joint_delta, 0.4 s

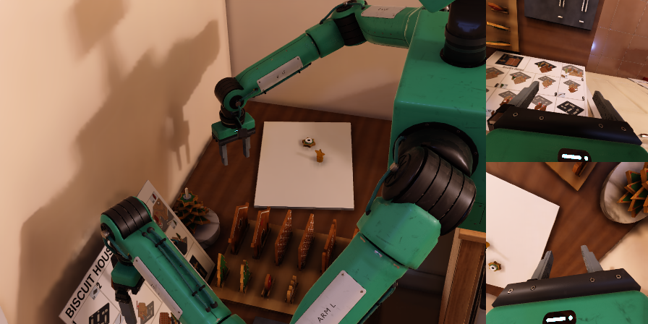R joints 62 44 -87 83 -109 71 -95, 615 -298 129, 1 0 -100, 69 72 1, 57. L joints 34 35 -24 99 46 -115 28, 584 325 272, 0 0 -100, 0 100 0, 110. Torso joints 845. Base. Camera 60 1071 1329, 28 -72 -64, -95 -32 -6

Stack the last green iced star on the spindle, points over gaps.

R456608506547504453518497 L500500500499500500500500 B500500500
